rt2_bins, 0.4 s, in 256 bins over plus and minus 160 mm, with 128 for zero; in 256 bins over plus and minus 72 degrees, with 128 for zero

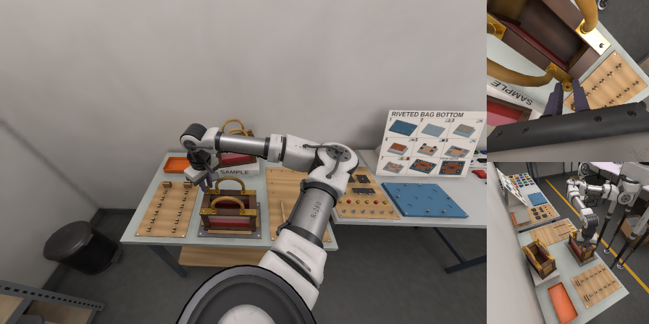R 636 154 155, -1 0 -100, -80 60 0, 18. Base. Camera 252 3 665, 72 3 -70, 4 -100 0

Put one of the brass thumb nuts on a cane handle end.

0 127 128 122 128 128 128 254 128 128 128
